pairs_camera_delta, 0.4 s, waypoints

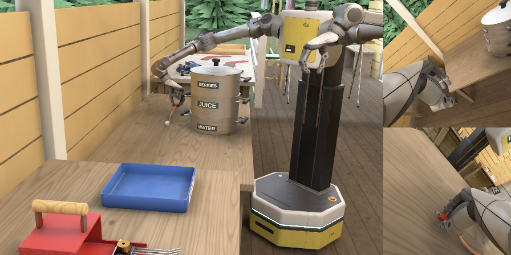R -89 -137 2359, -4 99 14, 99 6 -9, 13, tips 16 35 134, 26 65 136, 6 64 136, -11 46 60. L 453 -216 1513, -2 95 32, 100 0 6, 32, tips 15 -27 134, 25 -75 135, 6 -75 136, -11 -75 131. Base. Camera 660, 2 -95 -32

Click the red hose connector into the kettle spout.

R: position x=+9 y=-9 z=+63 rotation rx=+0.1 ry=+0.0 rz=-0.2 grip=-13 thumb thumb_x=+4 thumb_y=+34 thumb_z=-15 index index_x=-3 index_y=-18 index_z=-7 middle middle_x=-1 middle_y=-16 middle_z=-8 ring ring_x=+0 ring_y=+0 ring_z=+0 | L: position x=+0 y=+0 z=+0 rotation rx=+0.0 ry=+0.0 rz=-0.1 grip=-1 thumb thumb_x=+0 thumb_y=+0 thumb_z=+0 index index_x=+0 index_y=+0 index_z=+0 middle middle_x=+0 middle_y=+0 middle_z=+0 ring ring_x=+0 ring_y=-1 ring_z=+0 | base forward=+0 left=+0 turn_left=+0.0
